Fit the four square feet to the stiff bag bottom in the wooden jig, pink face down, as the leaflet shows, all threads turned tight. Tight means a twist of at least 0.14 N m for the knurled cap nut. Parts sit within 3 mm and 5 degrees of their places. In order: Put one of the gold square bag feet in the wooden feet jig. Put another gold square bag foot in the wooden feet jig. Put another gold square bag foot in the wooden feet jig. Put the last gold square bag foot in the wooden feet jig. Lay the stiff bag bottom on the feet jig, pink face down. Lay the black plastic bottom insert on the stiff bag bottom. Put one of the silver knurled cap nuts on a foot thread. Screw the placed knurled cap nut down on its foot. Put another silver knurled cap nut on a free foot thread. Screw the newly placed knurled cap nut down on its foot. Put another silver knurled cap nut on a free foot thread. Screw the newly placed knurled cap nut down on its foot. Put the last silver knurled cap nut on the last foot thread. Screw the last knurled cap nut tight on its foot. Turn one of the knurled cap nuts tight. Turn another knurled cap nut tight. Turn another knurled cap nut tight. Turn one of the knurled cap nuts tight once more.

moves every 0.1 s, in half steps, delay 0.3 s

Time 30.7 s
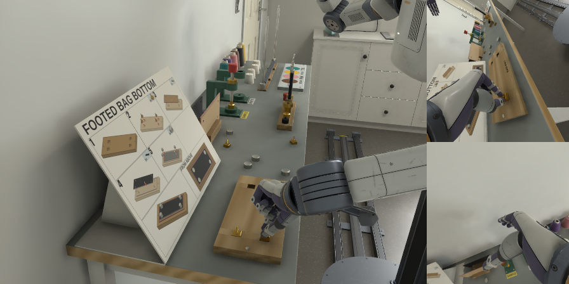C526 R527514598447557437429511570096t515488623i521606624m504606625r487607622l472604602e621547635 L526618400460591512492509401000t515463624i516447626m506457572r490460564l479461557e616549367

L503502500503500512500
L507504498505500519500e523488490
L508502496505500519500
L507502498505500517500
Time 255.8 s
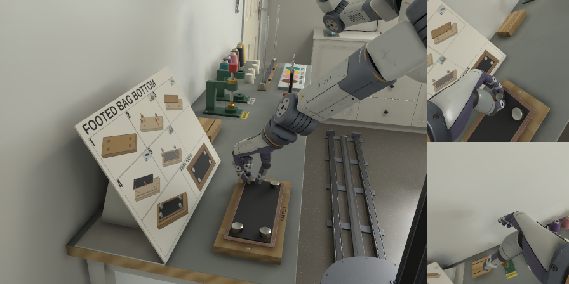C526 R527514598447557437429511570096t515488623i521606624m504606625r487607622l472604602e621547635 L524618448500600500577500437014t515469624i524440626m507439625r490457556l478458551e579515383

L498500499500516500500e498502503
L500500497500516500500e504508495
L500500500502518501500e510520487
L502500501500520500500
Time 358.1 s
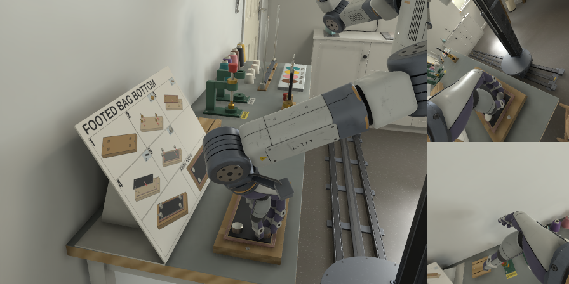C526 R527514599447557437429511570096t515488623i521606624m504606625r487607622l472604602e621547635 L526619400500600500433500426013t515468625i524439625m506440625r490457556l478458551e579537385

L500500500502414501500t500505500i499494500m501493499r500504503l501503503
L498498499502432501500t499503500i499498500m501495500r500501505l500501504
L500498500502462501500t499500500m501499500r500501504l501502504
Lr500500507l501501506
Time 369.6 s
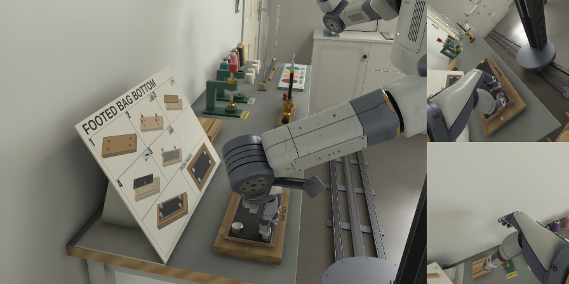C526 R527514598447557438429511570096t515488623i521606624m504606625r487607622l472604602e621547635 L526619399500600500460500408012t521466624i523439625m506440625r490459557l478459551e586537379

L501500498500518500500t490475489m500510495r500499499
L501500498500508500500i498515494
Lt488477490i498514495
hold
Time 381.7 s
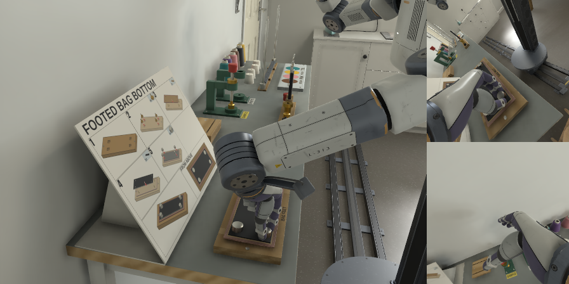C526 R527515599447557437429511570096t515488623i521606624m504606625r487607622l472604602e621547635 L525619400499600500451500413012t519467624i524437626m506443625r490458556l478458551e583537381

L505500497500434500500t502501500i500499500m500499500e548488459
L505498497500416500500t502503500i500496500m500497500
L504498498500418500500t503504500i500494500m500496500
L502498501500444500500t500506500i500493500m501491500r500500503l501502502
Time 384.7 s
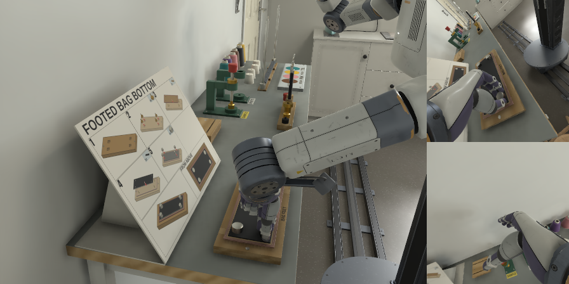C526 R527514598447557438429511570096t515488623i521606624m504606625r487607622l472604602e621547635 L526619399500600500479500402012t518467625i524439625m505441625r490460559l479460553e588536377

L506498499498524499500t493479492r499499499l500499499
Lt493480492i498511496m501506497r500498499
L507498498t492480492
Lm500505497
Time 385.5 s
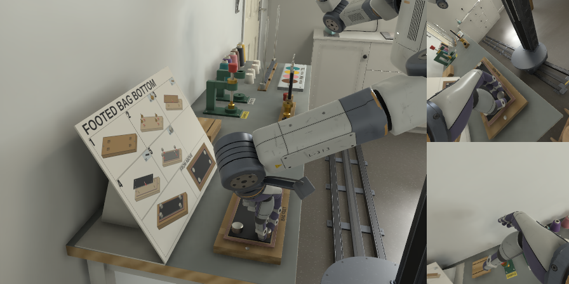C526 R527514598447557437429511570096t515488623i521606624m504606625r487607622l472604602e621547635 L525619400500600500452500412012t519467625i524438625m506443625r490457556l478458551e583537381

Lt500503500i501497500m500497500
Lt500504500i501495500m500494500
L502500497500502500500t498506500i500494500m501490500r500502503l500502504
L501500498t497504500i499497500m501490500r500503504l500501503
Li499500500r500501505l501502506
Lt498500500m500499500r500501503
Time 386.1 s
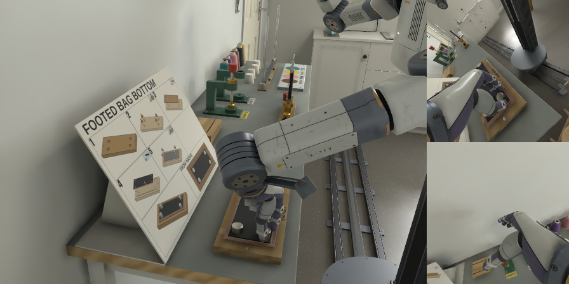C526 R527514598447557437429511570096t515488623i521606624m504606625r487607622l472604602e621547635 L526619400500600500452500412019t519471625i524435625m505439625r490457556l478458551e583537381

Ll500500503
L500498500t499499500m500502500r500500502l500500502
L497488500500498500500r500500502l500500502
L494476501500494500500l501501502
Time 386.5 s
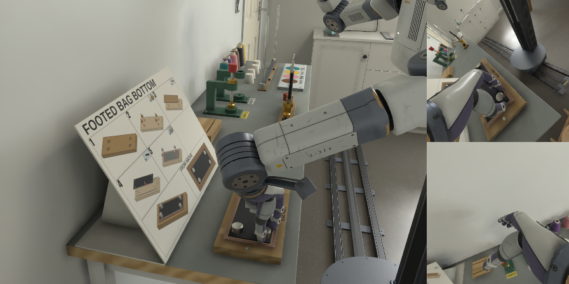C526 R527514598447557437429511570096t515488623i521606624m504606625r487607622l472604602e621547635 L526619400500600500451500413029t516475625i524432625m506430625r490459561l479461557e583537381

L481476505500476500500r500500502e502484494
L467482509500454500500r500500502
L454494512500430500500r500500502
L448502514500420500500
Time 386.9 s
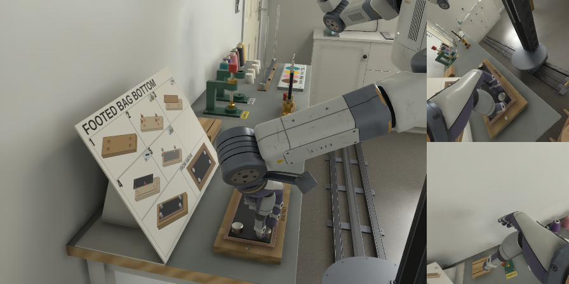C526 R527514598447557437429511570096t515488623i521606624m504606625r487607622l472604602e621547635 L525616400500600500454500411027t515474625i524432625m506432625r490460563l479461559e584536380

L456512511500436500500r500500501
L468518508502460501500
L483520505502482501500e496504505
L495518503
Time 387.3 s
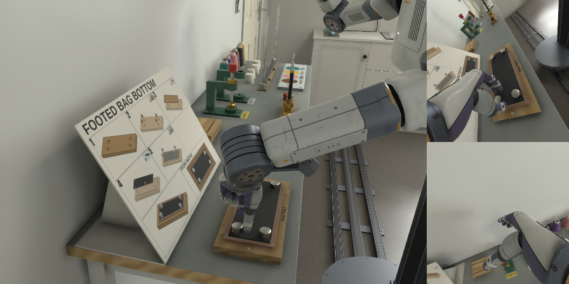C526 R528514598447557437429511570096t515488623i521606624m504606625r487607622l472604602e621547635 L515615402501600500501500400027t515474625i524432625m506432625r490460565l479461559e586535379

L499510502
L501504498499500502500
hold
hold
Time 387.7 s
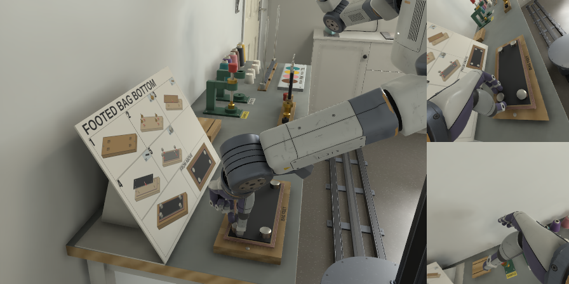C526 R527514598447557437429511570096t515488623i521606624m504606625r487607622l472604602e621547635 L512618403501600500513500401027t515474625i524432625m506432625r490460566l479461559e585537379

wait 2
Lt500494500i500510500m500511500
L501502498
Lt500494500i500506500m500505500
Lt500498499m500501499
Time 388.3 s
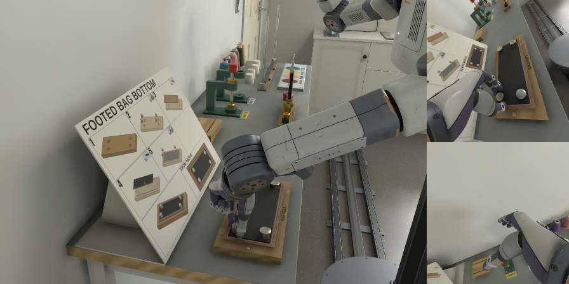C526 R527514598447557437429511570096t515488623i521606624m504606625r487607622l472604602e621547635 L512618403500600500513500401027t515474625i524432625m506432625r490460566l479461559e585537379

L501500498t501487496i499506498m500506497r500500499l500500499
L501500498500504500500t502477491i498512495m499512494r500500497l500500498
L500500500500512500500t503471488i497516494m499515493l501500497
L500500500500522500500t503472488m499516493r500500497
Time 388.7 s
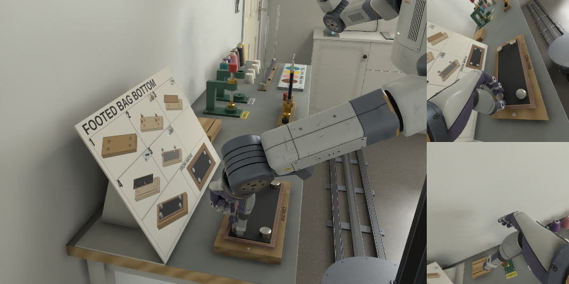C526 R528514599447557437429511570096t515488623i521606624m504606625r487607622l472604602e621547635 L512619403500600500513500401017t515470625i524439626m506438626r490460566l479461559e585537379

L500498500500526500500t502479492i498512496m500512495r500500497l501499497
L500498500500528500500t501480493
L500498500498528499500t500481493i498511496m500511495r500500497l500500498
L500498500498528499500m500510495r500500497l500500498
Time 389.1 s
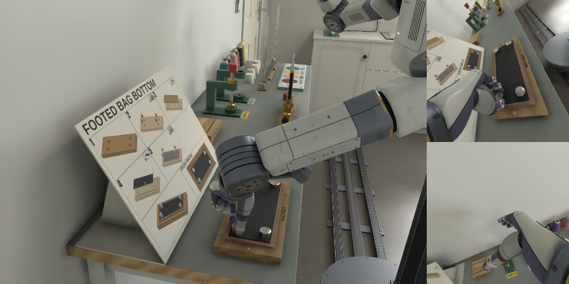C526 R527514598447557438429511570096t515488623i521606624m504606625r487607622l472604602e621547635 L513619403500600500505500400012t516467624i524440625m505439625r490460563l479461557e584538381

L500498500500528500500t499482494i497510496m500510496l500500498
L500500500500528500500t499483494r500499497l500499498
L500500500500528500500m500509496
L500498500500526500500t499480493i498512496m500510495l500499499
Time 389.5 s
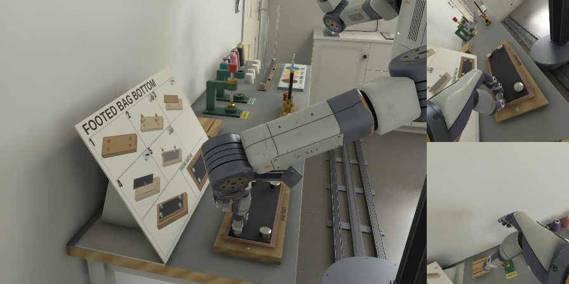C526 R527514598447557438429511570096t515488623i521606624m504606625r487607622l472604602e621547635 L512619403500600500483500401013t517467624i524440625m506439625r490460559l479461554e579539386

L500498500500528500500t500477491i498513495m500512494r499499499l500499499
L500498500498528499500t500473490i498515495m500513494
L500500500498528499500t500473489r499498499l500499499
L500500500500528500500
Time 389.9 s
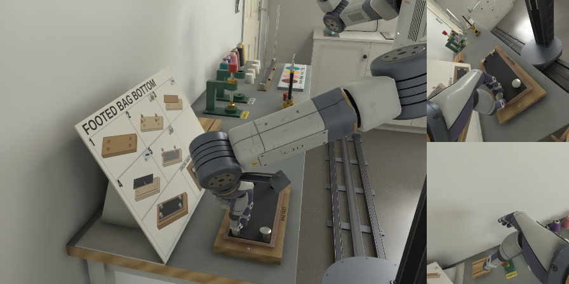C526 R527514598447557438429511570096t515488623i521606624m504606625r487607622l472604602e621547635 L512619403500600500464500407013t517468624i523440625m506440625r491459557l479460552e574541391

L500500500500528500500t499474490i497513495
L501498498500526500500t499475490
L500498500498528499500t499476491i497512495m500512495
L500498500498526499500t499477491m500511495
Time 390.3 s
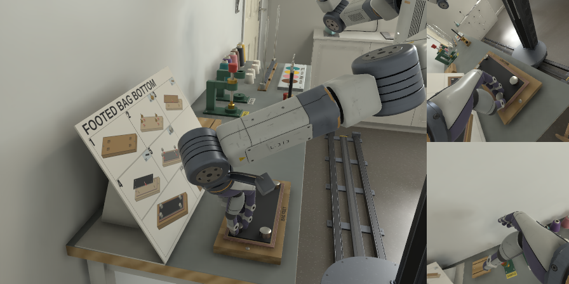C526 R527514598447557438429511570096t515488623i521606624m504606625r487607622l472604602e621547635 L512619403500600500446500416012t517468624i524441626m506440625r490457556l478458551e569542398

L500500500500516500500t498478491
L500500500500506500500t498478492i498511496
Lt497478492
Lt497477491i498512495
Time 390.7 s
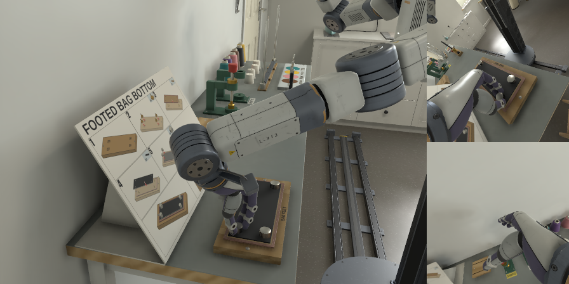C526 R527514598447557438429511570096t515488623i521606624m504606625r487607622l472604602e621547635 L512619403500600500431500427013t517468624i523440625m507439625r490457556l478458551e565544406

hold
L500498500500484500500t498488497i499506498m500506498
L500498500500452500500t500500501i500500501m500501500e534480435
L501500498499426502500t500502500i500498500m500498500
L501500498500418500500t501504500i500496500m500496500
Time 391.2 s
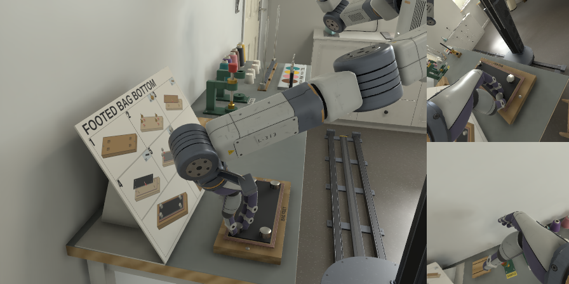C526 R527514598447557437429511570096t515488623i521606624m504606625r487607622l472604602e621547635 L512619403500600500431500428013t517468624i523440625m507439625r490457556l478458551e564544407

L500500500502418501500t501505499i500493499m500494499r500501502l500501501
L499498502502416501500t499504500i500493500m500494500r501503503l501503503e572478419
L502498501502432501500i500496500m500496500r500502506l501502505
L502498501502462501500i500499500m500499500r500501504
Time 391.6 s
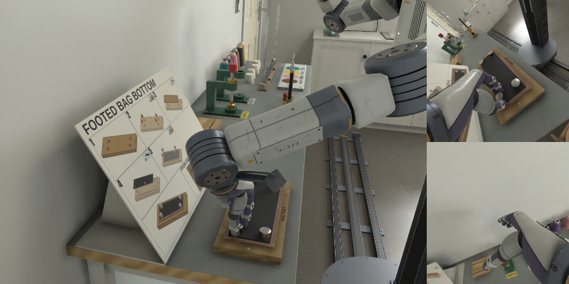C526 R528514598447557437429511570096t515488623i521606624m504606625r487607622l472604602e621547635 L513619403501600499468499405018t517471625i523438626m507436626r490457556l478458551e574540391

Lr500500503l500500502
L497502500500498500500r500500502l500499503
Lr500500502
L500500500r500500502
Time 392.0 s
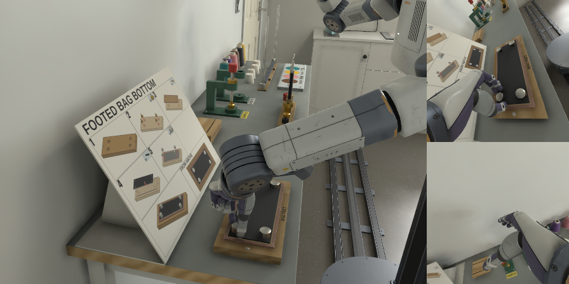C526 R528514598447557437429511570096t515488623i521606624m504606625r487607622l472604602e621547635 L513618403500600500513500401028t516475625i524432625m507431625r490459561l479461555e585537379

Lr500500502l500500502
Lr500500502
Lr500500502
Lt499494500i500506500m500506500l501501501
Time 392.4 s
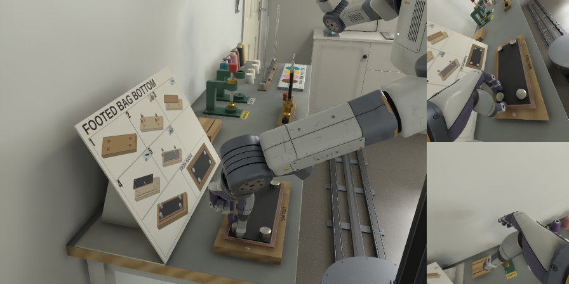C526 R527514598447557437429511570096t515488623i521606624m504606625r487607622l472604602e621547635 L512619403501600500514500401028t516475625i524432625m507432625r490459563l478460558e585537379

Li500511500m500511500
Lt499494500i500508500
L503500500t500494500i500506500m500505500
Lt501487496i499504498m499504497r500500499l500500499
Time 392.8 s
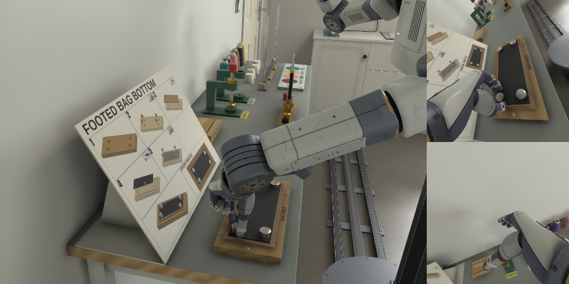C526 R527514598447557437429511570096t515488623i521606624m504606625r487607622l472604602e621547635 L512619403500600500514500401023t515472625i524435625m507434625r490460566l479461560e585537379

L501502498500502500500t503476491i498509496m499509495r500500497l500500497
L500502500500504500500t503473488i498511495m499512493l501500497
L500498500500512500500t503476491i498511496r500500497
L500498500500522500500t503474489i498512495m499513494r500500497l501499497
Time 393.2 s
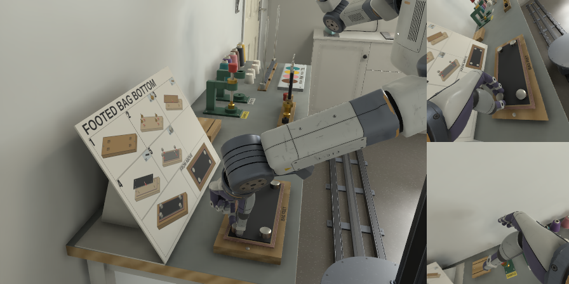C526 R527514598447557437429511570096t515488623i521606624m504606625r487607622l472604602e621547635 L513619403500600500513500401015t515469625i524440626m506438626r490460565l479461559e585537379

L502498501500526500500t503472488i497514494m499514493
L502498501500528500500i497514495r500500497
L500498500500528500500t501475490i498512496m500512495r500500497l500500498
L500498500500528500500t501473489i498513495m501512494l500500498
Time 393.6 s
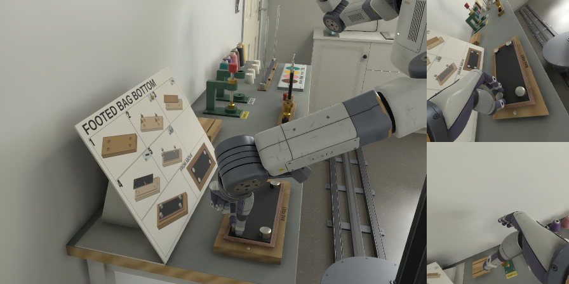C526 R527514598447557438429511570096t515488623i521606624m504606625r487607622l472604602e621547635 L513619403500600500505500400013t516467624i524440625m506439625r490460562l479461556e583538381

L500498503500528500500t500473488i498515494m501513494r500499497l500500498
L502498501500528500500t499473489l500499498
L502498501500528500500t497474489i497514495m500512494e474500530
L503498500498528499500
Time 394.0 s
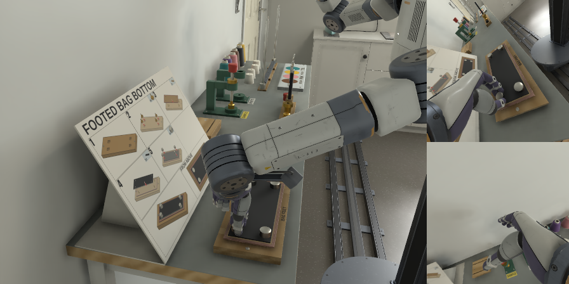C526 R527514598447557438429511570096t515488623i521606624m504606625r487607622l472604602e621547635 L512619403500600500483500401012t518467624i524440625m505440625r490460558l479460553e579540386

L503498500498528499500t494476490i497512495m500510495r499499499l500499499
L503500500498528499500
L501500498500528500500t493476490r499498499
L501500498500528500500
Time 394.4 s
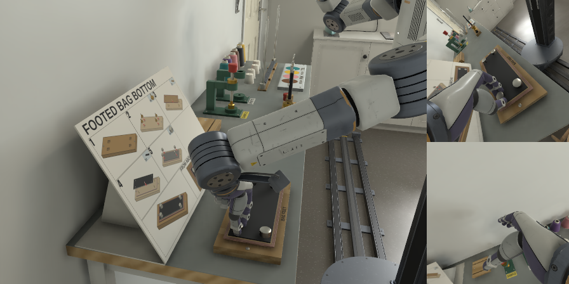C526 R527514598447557438429511570096t515488623i521606624m504606625r487607622l472604602e621547635 L512619403500600501466500406012t521467624i524439625m506441624r490459557l479459552e574540392

L500498500500530500500t492475489i498513495m500511495
L500498500498530499500t491474489
L500498500497528500500m500512494
L502498501499526502500
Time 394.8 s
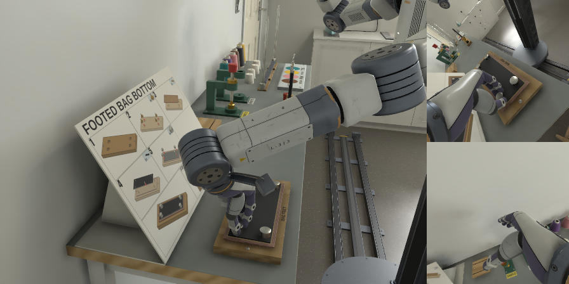C526 R527514598447557438429511570096t515488623i521606624m504606625r487607622l472604602e621547635 L512619403500600501446501416012t521467624i524440625m506440624r490457556l478458551e569542398

L500498500500516500500t491474489
hold
hold
L502500501500502500500t490475489
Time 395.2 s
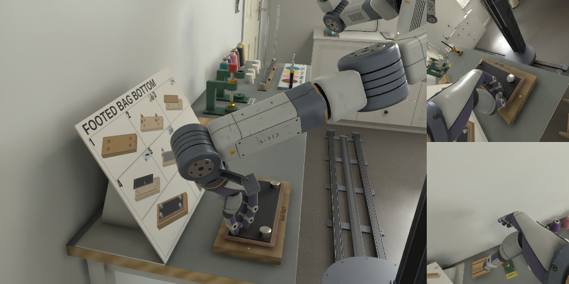C526 R527514598447557437429511570096t515488623i521606624m504606625r487607622l472604602e621547635 L512619403499600500432500427012t519467624i524440625m506440625r490457556l478458551e565543404

hold
L502500501500484500500t495487495i499506498m500506497
L500498500500452500500t501500500i500500501m500500501
L502498501500428500500t501502500i500498500m500498500e552478409
L502498501500418500500t502503500i500496500m500496500
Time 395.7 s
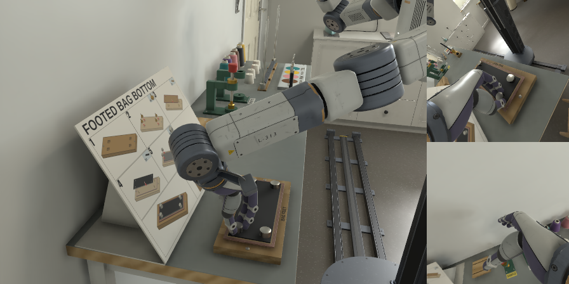C526 R527514598447557437429511570096t515488623i521606624m504606625r487607622l472604602e621547635 L512619403500600500431500428012t517467624i524440625m506440625r490457556l478458551e565544407

L503498500500418500500t500505499i500494499m500494499r500501502l500501501
L500498500502418501500t499505500i500494500m500494500r501503503l501503503
L500498500502434501500t498503500m500497500r500502506l500501504e556482442
L500500500502464501500r500501504l500501503
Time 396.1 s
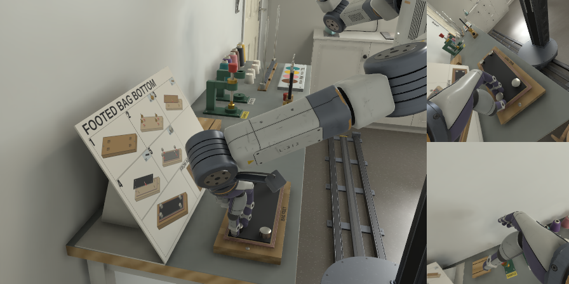C526 R528514598447557437429511570096t515488623i521606624m504606625r487607622l472604602e621547635 L512619403500600500461500408017t517470624i524438625m506438625r490457556l478458551e574540391

Lr500500503l500499504
Lr500500502l501501504
Lr500500502l501501504
Lr500500502
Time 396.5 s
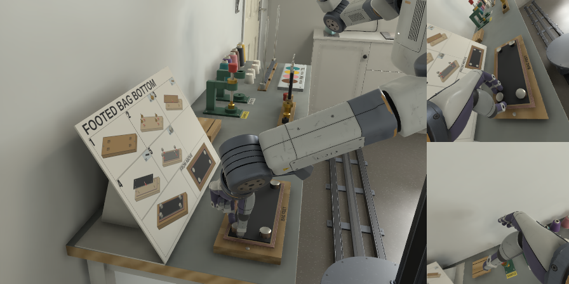C526 R528514598447557437429511570096t515488623i521606624m504606625r487607622l472604602e621547635 L513618403500600500513500401027t516475624i524432625m506432625r490460561l478460555e585537379

Lr500500502
Lr500500502
Lr500500502
Lt500495500i499505500m501505500
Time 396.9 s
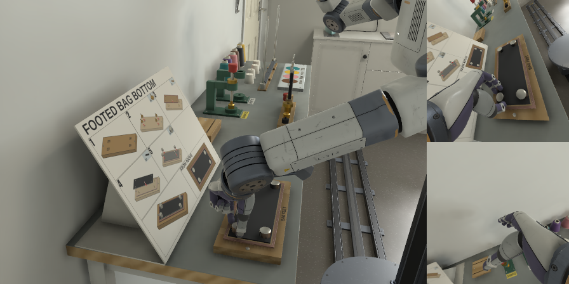C526 R527514598447557437429511570096t515488623i521606624m504606625r487607622l472604602e621547635 L512619403500600501513500401027t515475624i524432625m506432625r490460563l479461559e585537379

Lt500497500i499502500m500501500
Lt501488497i499505499m500505498r500500499l500500499
Lt500497500i500504500m500504500r500500501l500500501
Lt499503501i500503501m500503501
Li500500501m500497501r500500501l500500501
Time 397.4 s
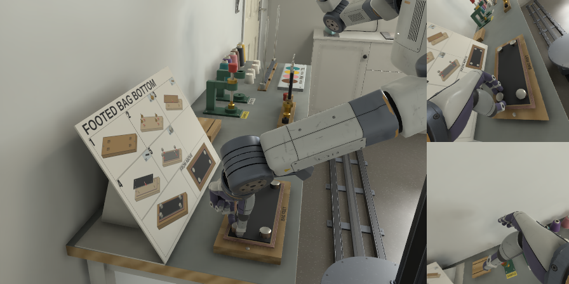C526 R527514598447557437429511570096t515488623i521606624m504606625r487607622l472604602e621547635 L512619403500600500513500401023t515472624i524434625m506434625r490460566l479461559e585537379

L500500500497502500500t501489497i499502499m500502498r500500499l500500499
L501500498499512502500t502474491i499511496m500511495r500500497l501500497
L500500500500524500500t504467486i498515494m499516493
L499500502501530498500t502478492i499512496m499511496r500500497l501499497
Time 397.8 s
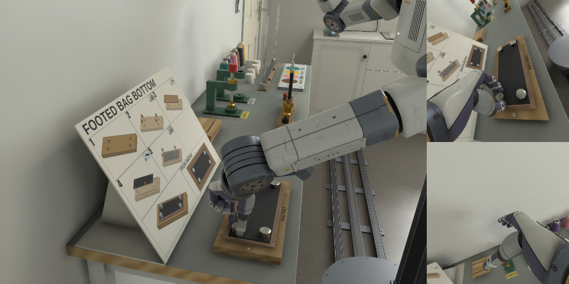C526 R528514598447557437429511570096t515488623i521606624m504606625r487607622l472604602e621547635 L512618403500600501513501401020t515472625i523438626m506437625r490460566l478461560e585537379

L499500502500530500500r500500497l501499497
L500498503500530500500t500477491i498512496m500511496r500500497
L499498502500530500500t500473489i497513495m500513495r500500497l500500498
L499500502500530500500t500472488i497513495m500514494r500500497l500500498
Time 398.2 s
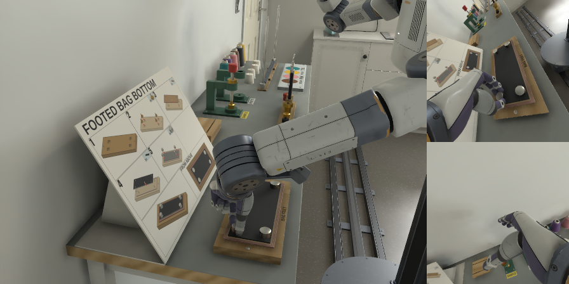C526 R528514598447557438429511570096t515488623i521606624m504606625r487607622l472604602e621547635 L512619403500600500499500400013t517466623i524439625m505438624r490460563l479461557e582538382

L499500502500530500500t499472488l500500498
L499500502498530499500t497472488r500499497l500499498
L500500500498530499500
L502500501500532500500
